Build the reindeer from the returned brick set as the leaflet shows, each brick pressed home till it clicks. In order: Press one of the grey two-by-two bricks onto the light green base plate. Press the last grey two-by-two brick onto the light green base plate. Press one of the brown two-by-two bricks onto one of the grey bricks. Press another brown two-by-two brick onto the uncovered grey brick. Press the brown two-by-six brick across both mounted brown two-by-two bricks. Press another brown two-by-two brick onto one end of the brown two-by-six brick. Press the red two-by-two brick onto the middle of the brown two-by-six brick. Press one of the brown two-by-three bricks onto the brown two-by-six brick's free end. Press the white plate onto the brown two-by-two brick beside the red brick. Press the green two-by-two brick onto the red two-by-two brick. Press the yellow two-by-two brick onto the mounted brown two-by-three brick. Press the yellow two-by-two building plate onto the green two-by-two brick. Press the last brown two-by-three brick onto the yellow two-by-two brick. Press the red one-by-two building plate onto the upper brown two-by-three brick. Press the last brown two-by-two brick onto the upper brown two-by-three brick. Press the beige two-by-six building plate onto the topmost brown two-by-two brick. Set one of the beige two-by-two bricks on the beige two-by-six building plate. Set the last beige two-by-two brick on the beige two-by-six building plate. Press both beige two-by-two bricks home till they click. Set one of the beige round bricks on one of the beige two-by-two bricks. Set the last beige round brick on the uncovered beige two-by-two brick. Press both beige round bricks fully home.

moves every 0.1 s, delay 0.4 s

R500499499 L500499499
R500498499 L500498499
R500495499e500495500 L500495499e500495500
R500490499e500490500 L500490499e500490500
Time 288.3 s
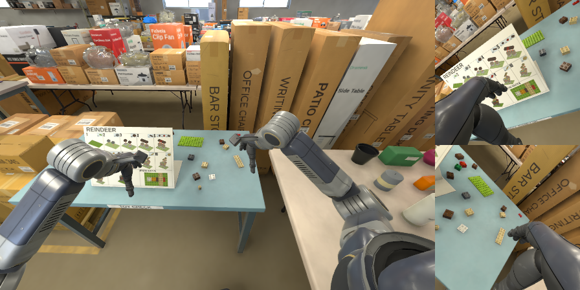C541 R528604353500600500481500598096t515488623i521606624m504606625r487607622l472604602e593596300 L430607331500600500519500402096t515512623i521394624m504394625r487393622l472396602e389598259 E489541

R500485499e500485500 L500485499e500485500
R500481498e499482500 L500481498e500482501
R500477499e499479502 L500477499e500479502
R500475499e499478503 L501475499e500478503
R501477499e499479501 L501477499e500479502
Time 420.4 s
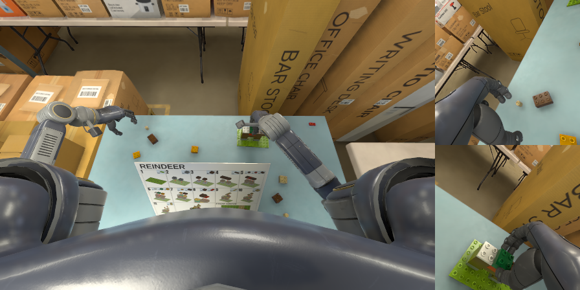C566 R542655341499600501505499600029t515523624i523567625m506566625r490543556l478542551e591617254 L400647338500600500443500418060t515491624i524416626m506416625r490460566l478461559e386595241 E500566

R471484492500483500500r500500504
R466490490500482500500r500500504l500500503
R464494490500482500500r500500502l500500502
R464497490500482500500r500500502l500500502e497494522
R464499490500482500500e497494522
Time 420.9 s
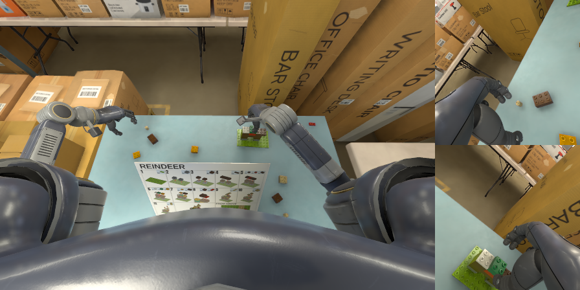C566 R537642339499600501490499599058t515510624i523583625m506583626r490541560l478540555e595614260 L400647337500600500443500418060t515491624i524416626m506416625r490460566l478461559e386595241 E500566

R464500489500483500500r500499501e494495522
R464500489500483501500r500499501
R465501490500482500500
R465502490500482500500r500500501
R465504490500482500500
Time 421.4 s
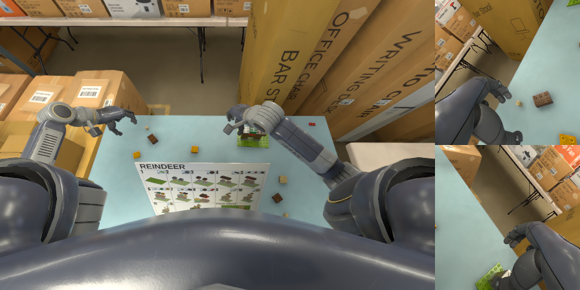C566 R517639334500600501456499590061t515509624i523584625m506585625r490541565l478539559e593611272 L400647337500600500443500418060t515491624i524416626m506416625r490460566l478461559e386595241 E500566

R465505490500483501500
R465505490500483501500e484492524
R466507490500482500500
R468513491500482500500
R472520492500483501500
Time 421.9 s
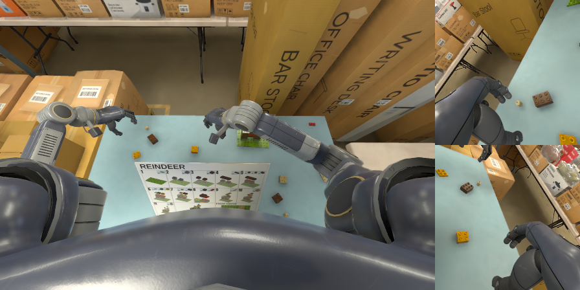C566 R498640329500600500431500572061t515509624i523584625m506585625r490540566l478539559e587609285 L400647337500600500443500418060t515491624i524416626m506416625r490460566l478461559e386595241 E500566

R479526494501483501500
R486531495501483501500
R492533496500483500500
R496532497500484500500e492496507
R498528499500487501500
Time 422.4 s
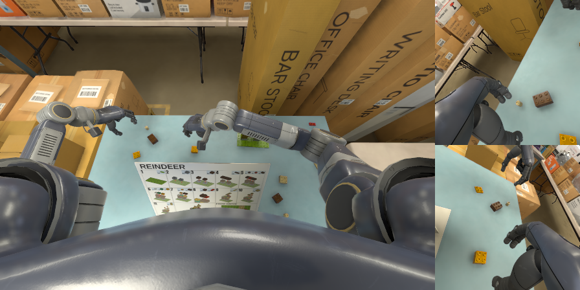C566 R477647324500600500409500542061t515509624i523584625m506585625r490540566l478539559e577605296 L401647337500600500443500418060t515491624i524416626m506416625r490460566l478461559e386595241 E500566

R500523500500490501500
R501513499501494500500
hold
hold
hold
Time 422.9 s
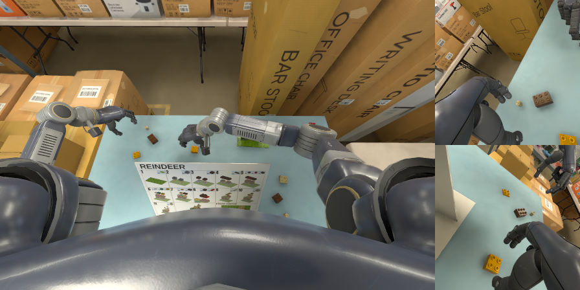C566 R472664323500600500401500512061t515509624i523584625m506585625r490540566l478539559e572604299 L401647337500600500443500418060t515491624i524416626m506416625r490460566l478461559e386595241 E500566

hold
R500508499499500500500t500505500i500496500m500496500
R500516499t500506500i500495500m500495500
R500516499i500495500m500495500
R501513499t500504500i500495500m500495500
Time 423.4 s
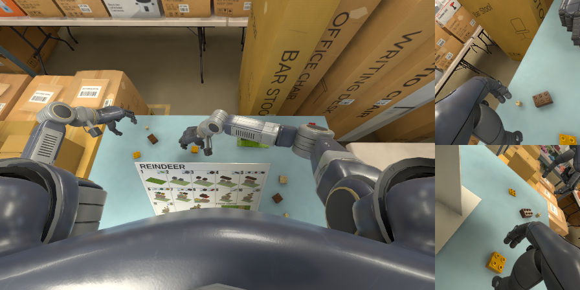C566 R472668323500600501400500507061t515509624i523584625m506585625r490540566l478539559e571604299 L401647337500600500443500418060t515491624i524416626m506416625r490460566l478461559e386595241 E500566

R501508499t500504500i500495500m500495500
Rt500504500i500495500m500495500
Rt500504500i500495500m500495500
Rt500504500i500496500m500495500
Rt500504500i500496500m500495500
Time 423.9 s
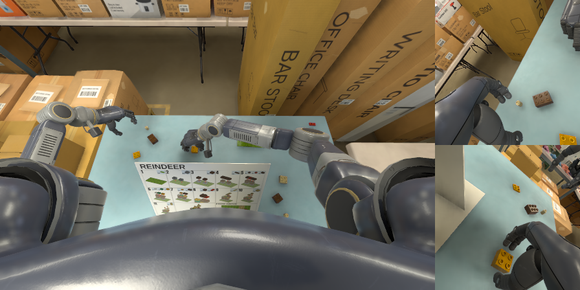C566 R472675323500600500400500507048t515515624i523578625m506578626r490540566l478539559e569606298 L401647337500600500443500418060t515491624i524416626m506416625r490460566l478461559e386595241 E500566

Rt499504500i500496500m500495500
Rt499504500i500496500m500495500
Rt500504500i500496500m500495500
Rt500504500i500496500m500494500
Rt500499500i500495500m500500499
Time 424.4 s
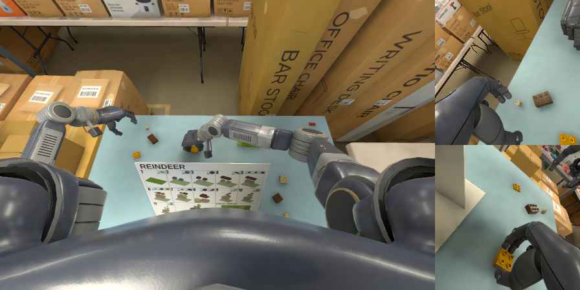C566 R472675323500600500400500507035t516521624i523571625m506570626r490540566l478539559e569607297 L401647337500600500443500418060t515491624i524416626m506416625r490460566l478461559e386595241 E500566

Rt500507498i500498499m500496498
Rt502520495i499493498m500491496r500500497l501500498
Rt503532490i498488496m499486495
Rt503533489i498486496m499484494r500500497l501500497
R501498499i498484495m499483493r500500497
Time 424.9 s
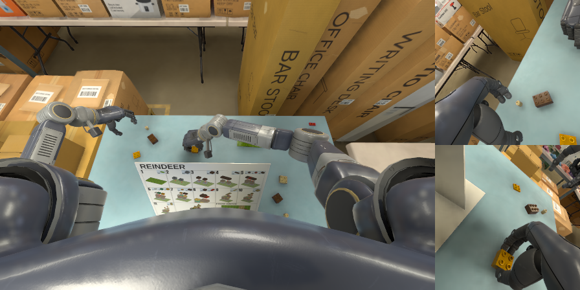C566 R472675323500600500400500507030t515522625i523566626m506566626r490540566l478539559e569606297 L401647337500600500443500418060t515491624i524416626m506416625r490460566l478461559e386595241 E500566

R501490499r500500497l501500498
R501480499r500500497l500500498e505492506
R502472500500504501500t503532488r500500497l500500498e508491506
R505467500499509500500
R512466501499514500500r500501497l500501498
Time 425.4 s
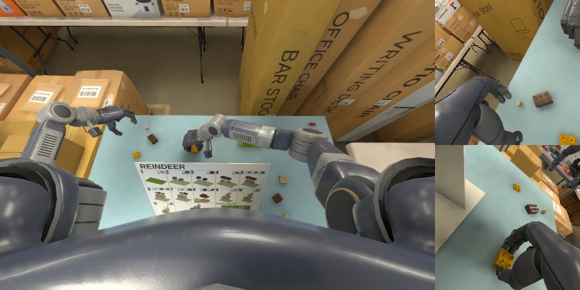C566 R472675323500600500400500507026t515525624i523566625m506566625r490540562l479539556e569606297 L401647337500600500443500418060t515491624i524416626m506416625r490460566l478461559e386595241 E500566

R518468503500517500500
R525474504500517500500
R531479505500517500500r499501499l500501498
R535484506500518500500e523503482
R536488507499518499500
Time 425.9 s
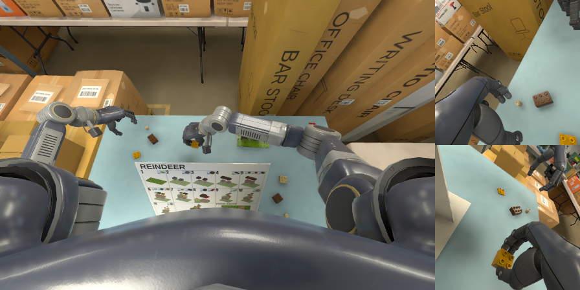C566 R475660323500600499402500520026t515525624i523566625m506566625r490540559l479540554e575604298 L401647337500600500443500418060t515491624i524416626m506416625r490460566l478461559e386595241 E500566

R536490507499517499500r500501499l500501499
R536490506500517500500
R536490506500517500500
R537491506500517499500
R537493507499517499500
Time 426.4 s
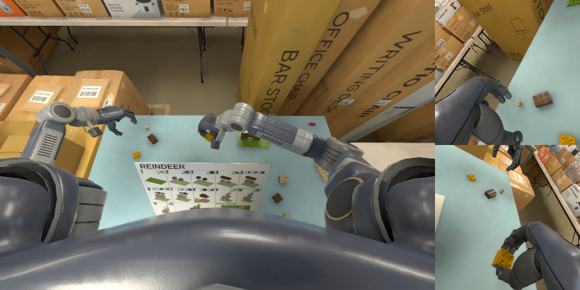C566 R491649327500600499414500552026t515525624i523566625m506566625r490542557l478541551e587606288 L400647337500600500443500418060t515491624i524416626m506416625r490460566l478461559e386595241 E500566

R537493507499517500500e512500480
R537494507500517500500e511500480
R538495507500517499500e509501480
R538495507500517499500e506502481
R537495507500517500500e505502482
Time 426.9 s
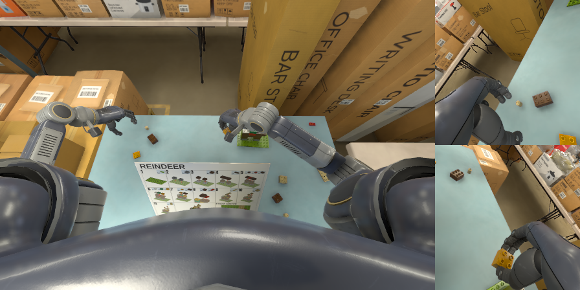C566 R513644332499600498439501579026t515525624i523566625m506566625r490542556l478542550e596609274 L400647337500600500443500418060t515491624i524416626m506416625r490460566l478461559e386595241 E500566

R537497507500518500500e504502483
R537498507500518500500
R537501506500517500500
R536505506500517500500
R528513505500516500500
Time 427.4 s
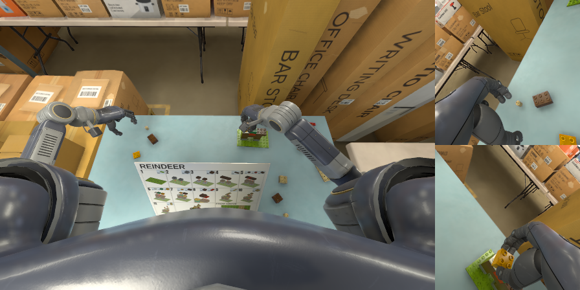C566 R534641336498600499469501595026t515525624i523566625m506566625r490542556l478542550e600609263 L400647337500600500443500418060t515491624i524416626m506416625r490460566l478461559e386595241 E500566

R519520503500513499500t502531488r500501500
R510520501500508499500
R503517500500503500500
R500510499
hold
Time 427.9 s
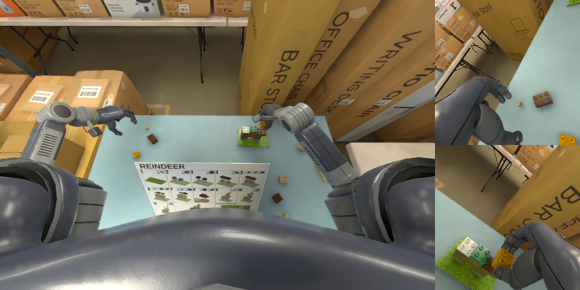C566 R552645340498600499501501600026t515525624i523566625m506566625r490542556l478542550e600612253 L400647338500600500443500418060t515491624i524416626m506416625r490460566l478461559e386595241 E500566

hold
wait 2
R501501498502499499500
R501503496503499498500
R501503497502499499500
R500503498
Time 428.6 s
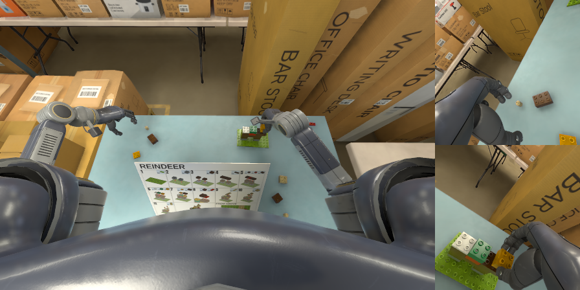C566 R553651340498600499505501600026t515525624i523566625m506566625r490543556l478542550e597614250 L400647337500600500443500418060t515491624i524416626m506416625r490460566l478461559e386595241 E500566

R501503499
R500503499
R500502499
R500502499
hold
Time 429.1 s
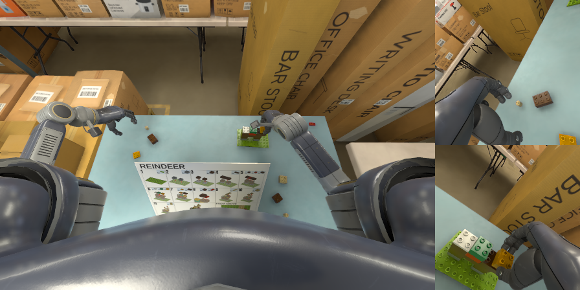C566 R553653340499600502504498600026t515525624i523566625m506566625r490543556l478542550e597614248 L400647338500600500443500418060t515491624i524416626m506416625r490460566l478461559e386595241 E500566

hold
R501503499
R501505499
R501506499
R501506498
